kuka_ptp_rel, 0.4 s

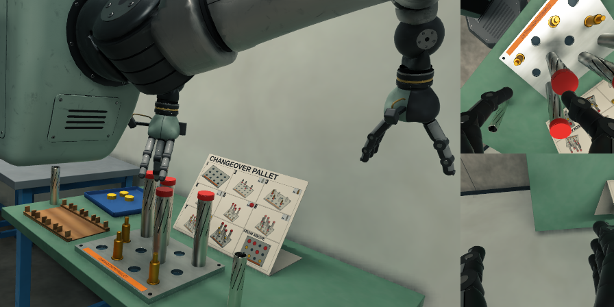R joints 144 64 -133 104 -74 10 37, 564 -424 425, 35 0 -94, 1 100 0, 126, tips 0 -75 145, 23 74 147, 0 74 147, -23 74 147. L joints 114 28 -111 128 -70 11 48, 395 106 288, -1 0 -100, 77 64 -1, 59, tips 0 39 145, 23 -102 129, 0 -38 147, -23 -102 130. Torso joints 874. Base. Camera -223 -624 524, 76 62 -18, 65 -75 12

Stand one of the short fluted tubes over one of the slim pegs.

R: PTP_REL {A1 -0.08, A2 -0.11, A3 0.01, A4 -0.06, A5 0.06, A6 0.02, A7 0.04}
L: PTP_REL {A1 -4.15, A2 -10.38, A3 1.34, A4 -8.12, A5 0.70, A6 -1.48, A7 2.74}
L: GRIP(55.3)
L: SET_thumb({thumb_x 0.0, thumb_y -2.1, thumb_z -0.7})
L: SET_middle({middle_x 0.0, middle_y 3.5, middle_z 0.5})
